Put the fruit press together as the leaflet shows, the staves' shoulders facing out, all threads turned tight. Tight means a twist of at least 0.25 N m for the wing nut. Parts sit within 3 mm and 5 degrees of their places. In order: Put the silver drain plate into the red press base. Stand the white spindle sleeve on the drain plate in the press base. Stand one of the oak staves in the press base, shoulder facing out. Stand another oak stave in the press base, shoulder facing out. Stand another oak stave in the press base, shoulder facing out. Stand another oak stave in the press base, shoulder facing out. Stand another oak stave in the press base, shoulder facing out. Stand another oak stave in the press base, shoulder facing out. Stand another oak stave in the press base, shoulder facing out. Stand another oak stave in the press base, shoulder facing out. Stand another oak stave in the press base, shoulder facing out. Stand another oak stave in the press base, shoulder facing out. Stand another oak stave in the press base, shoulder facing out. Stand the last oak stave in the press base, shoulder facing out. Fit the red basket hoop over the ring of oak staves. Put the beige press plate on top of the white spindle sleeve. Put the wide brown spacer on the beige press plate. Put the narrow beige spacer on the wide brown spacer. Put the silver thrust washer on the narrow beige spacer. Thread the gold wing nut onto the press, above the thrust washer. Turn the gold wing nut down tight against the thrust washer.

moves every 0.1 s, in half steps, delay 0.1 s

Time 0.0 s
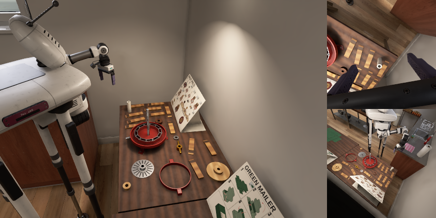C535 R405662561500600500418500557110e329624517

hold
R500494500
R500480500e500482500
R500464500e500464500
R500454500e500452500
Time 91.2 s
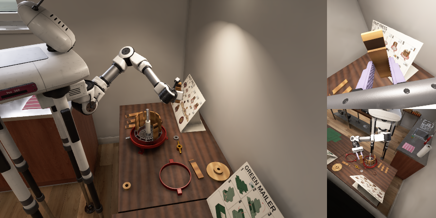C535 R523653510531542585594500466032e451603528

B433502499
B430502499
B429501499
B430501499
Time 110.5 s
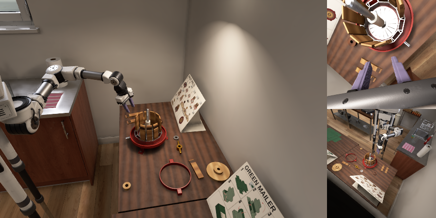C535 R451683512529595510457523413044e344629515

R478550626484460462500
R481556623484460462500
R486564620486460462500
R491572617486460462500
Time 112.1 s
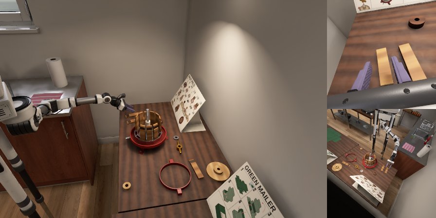C535 R444725569575560527534501406044e322680509

R500542500
R500552500
R500544500
R498530500
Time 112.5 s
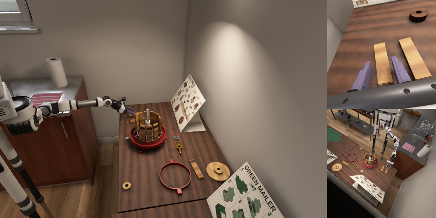C535 R444733569575560527534501406044e323683508

R498518500500500500460
R500508500500500500460
R500504500500500500460
hold
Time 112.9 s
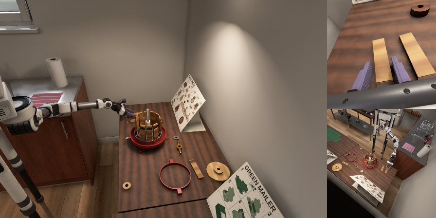C535 R444736569575560527534501406043e324685507

R500500500500500500464
hold
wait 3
R500478500
R500454500502502500500
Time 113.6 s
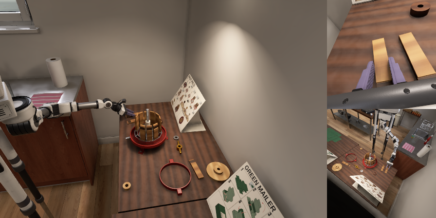C535 R444736569575560527534501406032e324685507

R498432498505508503500
R500424490512518509500
R498412473525536518500
R494406452537556527500
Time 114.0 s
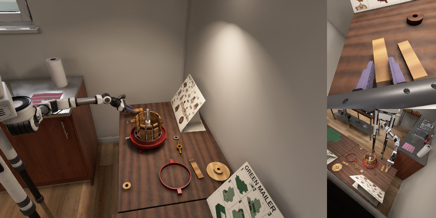C535 R444725568575561525528506404032e322679510

R489408428546566531500
R484416413548570531500
R479430399550570532500
R477438392551570530500
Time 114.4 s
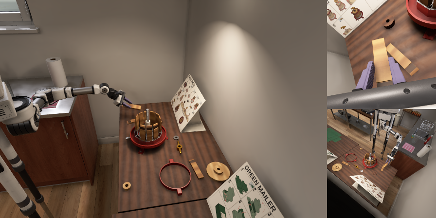C535 R442706555570570515483536408032e318662513

R478450385553570528500
R479458383553570528500
R482468377553568528500
R487474374553568528500
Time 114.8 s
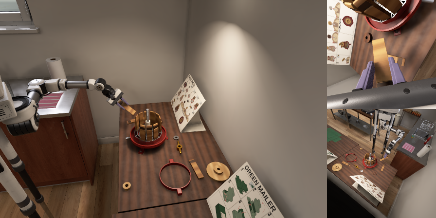C535 R438695532560579511436555447032e314647513

R491482373556568527500
R499486373556568527500
R508492373558566525500
R519496375558564525500e598430501
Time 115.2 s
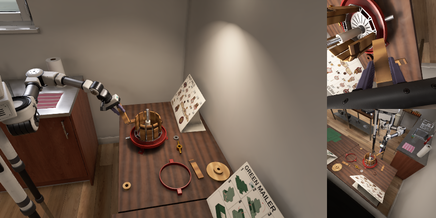C535 R436691507550585517413550505032e319630513

R536504383558562525500e629452502
R554506395556560525500e652478499
R565508426551552521500e644506497
R570508460542542515500e616520493
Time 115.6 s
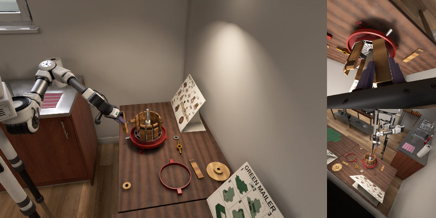C535 R443691483545584531422521559032e343620513

R562512495526526510500e575520494
R555512518513514505500e544512493
R546514531
R540516531
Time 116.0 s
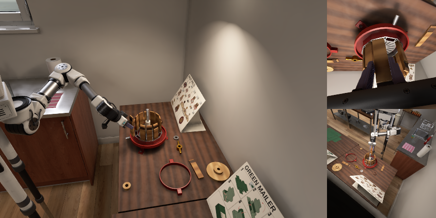C535 R456693479546580539435500576032e361623511

R526522522
R512524511
R503516503
hold
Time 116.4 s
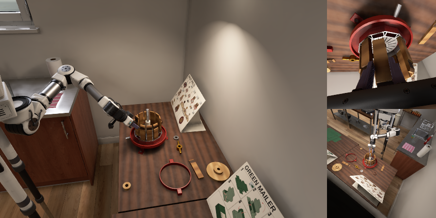C535 R462697484546580539436499577032e364626511

hold
hold
R498506500
R500514500
R500524500
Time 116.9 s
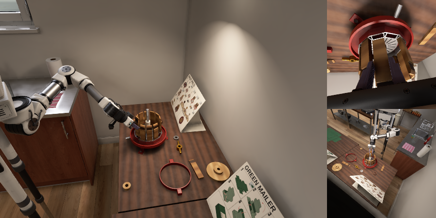C535 R462699484546580539436500577032e364627511

R500530500
R500534500
R500532500
R500528500
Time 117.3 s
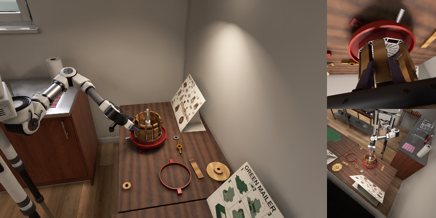C535 R462704484546580539436500577032e366630512

R500520500
R500512500
hold
hold
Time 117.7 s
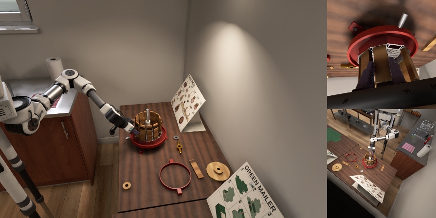C535 R462709484546580539436500577032e366633512

R500500498500500500510
R500500500500500500504
R498498498
R488492489
R476486480
R468478477
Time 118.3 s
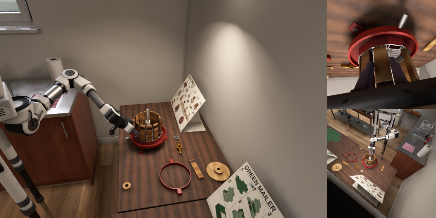C535 R461708483546580539436500577036e366632512

R468472477500498500500
R467466481495492497500
R461460489488484491508
R449446516475466484500e420504517
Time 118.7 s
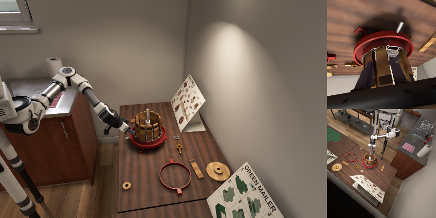C535 R455703478546580539434501575036e363628512

R440436542462450477500e383510519
R442434575453436473500e366526516
R452442598449430470500
R469460614448428468500
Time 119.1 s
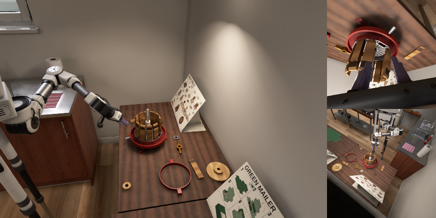C535 R443691486546582534416527547044e342630515

R482478619448428468500
R496496620448428468500
R507512618450428468500
R516530612450428468500
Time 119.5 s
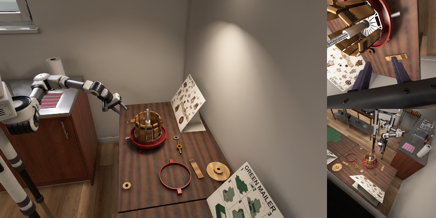C535 R439685510549583528417554487044e323643515

R522542605450428468500
R524554595450428468500
R526562586450428468500
R528572576450430466500
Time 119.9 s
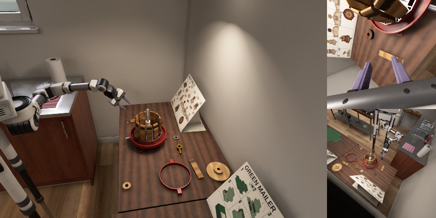C535 R442693532554580524452554431044e321659514

R531578566448430466500
R527584555448430466500
R525584544452432467500e522602466
R517576533459444471500
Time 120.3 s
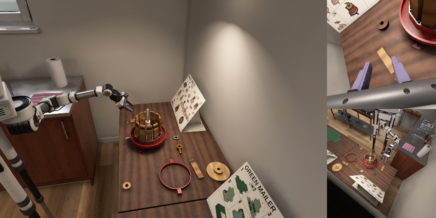C535 R448708546561575524505527404044e325678511

R512566519470458477500
R507554508485476486500
R504542501
R500524498
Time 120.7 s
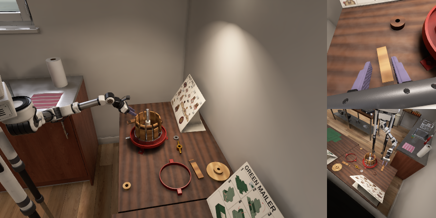C535 R450722551565571527537501407044e328693504

hold
hold
hold
hold
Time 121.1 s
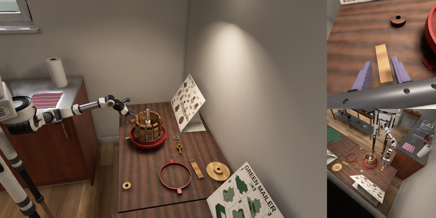C535 R450725551565570528538501407044e328695503

R502520500
R502540500
R500550500
R500544502
R500532500
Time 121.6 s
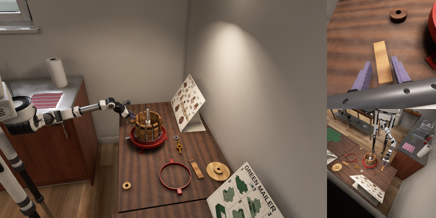C535 R450732551565570528538501407044e328697501

R500520500500500500460
R500508500500500500460
R500502500500500500460
R500500500500500500466
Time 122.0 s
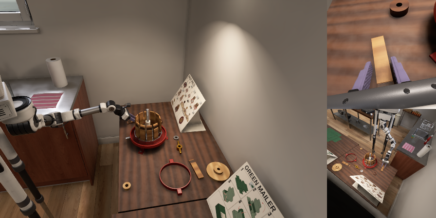C535 R450737551565570528538501407034e329699500

hold
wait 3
R500478500
R500454500
R500436502508508502500
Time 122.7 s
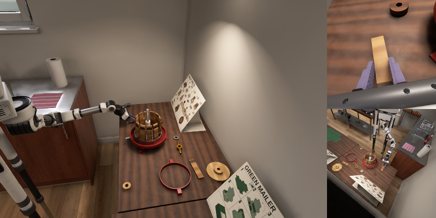C535 R450735551565570528538501407032e329699500

R498432502515518505500
R494426501535536510500
R490424498550552513500
R485424495560562515500
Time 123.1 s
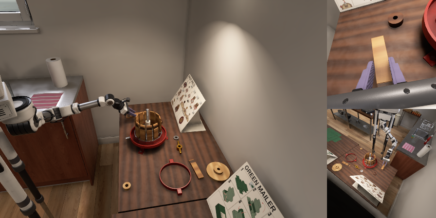C535 R450721551566569528525514404032e326691505

R482424490562564516500
R477426485564564516500
R474428478566564519500
R469432473566564519500
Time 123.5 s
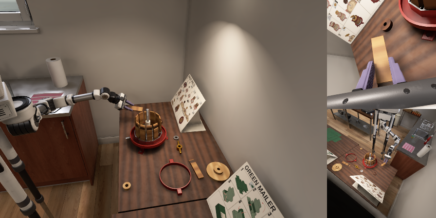C535 R446706549571565527480555419032e318676509

R467436466563564520500
R462438459563562520500
R462442451563562520500
R460448442564564518500
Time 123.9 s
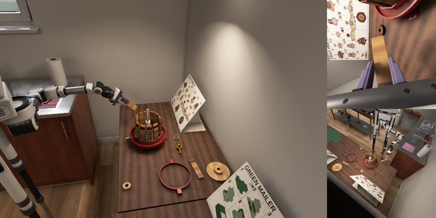C535 R439692542573564524444576467032e308660510

R460456432563564520500
R463466418563564520500
R472478406563564520500
R486494397563564520500
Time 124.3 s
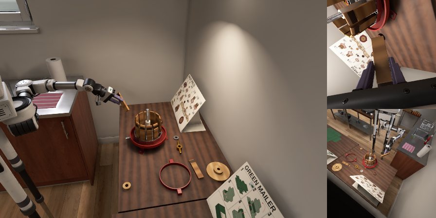C535 R431683528574564520433568530032e298646506

R504510390563566520500
R529528388561566522500
R552540393559564521500
R570544415551556517500
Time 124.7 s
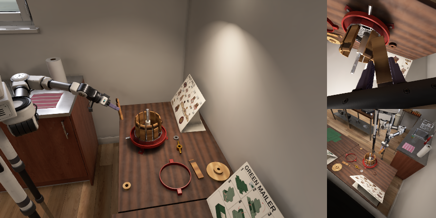C535 R431684506572567516452533581032e300636506

R576542441544548516500
R572532471526530510500
R565520492513514505500
R558514507504504501500
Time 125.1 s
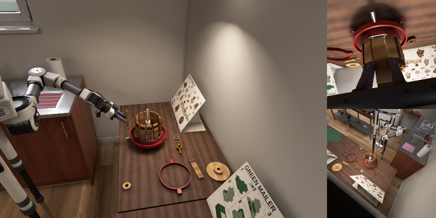C535 R446693493569571513481501598032e322631514

R551516509
R534522505
R516524501
R504516501
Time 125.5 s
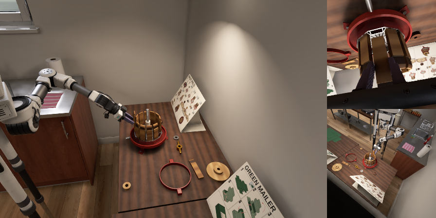C535 R457697494569571513483499599032e333634516

hold
hold
hold
R500506500500500498500
R500514500
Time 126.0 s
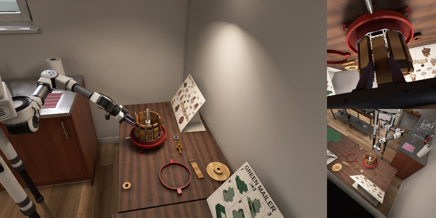C535 R457699494569571513482499598032e334636516

R500524500500502498500
R500530500
R500534502
R500534500
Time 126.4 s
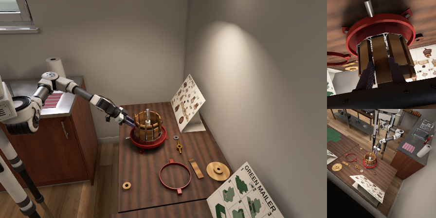C535 R457703494570570513483499599032e334640516

R498530500
R500522500
R500512500
hold
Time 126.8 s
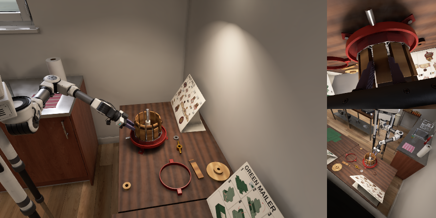C535 R457709494570570513483499599032e334645517

hold
R500502500500500500510
R500502500500500500504
R496500499
R482494498
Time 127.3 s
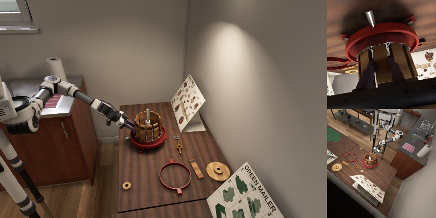C535 R457709494570570513483499599035e334645517

R468484495
R462476494
R463470492498498500500
R467464484494496501500
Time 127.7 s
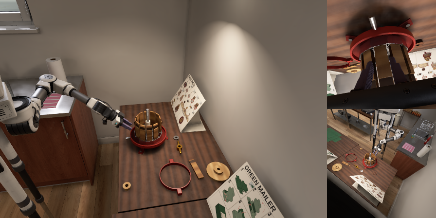C535 R451706493570570513483499599036e329643516

R473456472485494503508
R495448448472490506500
R521440423461482510500
R551442401452476514500
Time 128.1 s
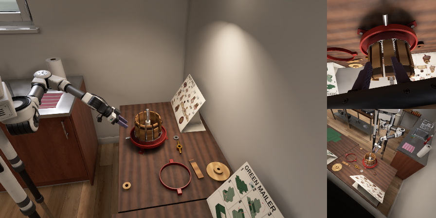C535 R448696486568573507477512597044e325636515

R573450393445472517500
R587458392442468520500
R590464397441464524500
R587470402445464527500
